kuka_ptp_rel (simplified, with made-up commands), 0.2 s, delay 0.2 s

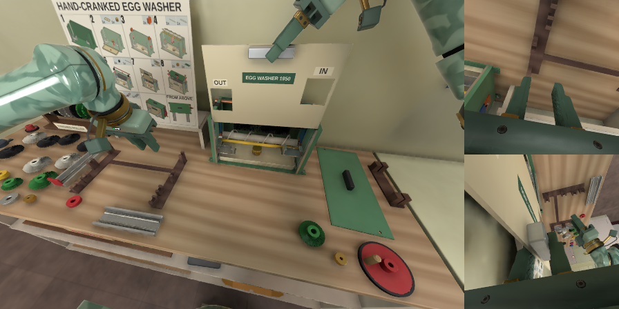R joints 115 10 -55 56 145 -121 7, 589 4 377, -1 61 -80, -100 -1 0, 20. L joints 99 69 -68 128 125 -118 97, 467 301 172, 28 0 -96, -1 100 0, 31. Torso joints 220. Base. Head 11 45. Camera 200 16 455, 69 13 -71, 19 -98 0

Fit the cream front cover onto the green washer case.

R: PTP_REL {A1 -2.69, A2 1.62, A3 0.54, A4 3.31, A5 -1.49, A6 1.83, A7 -0.56}
R: GRIP(0.2)
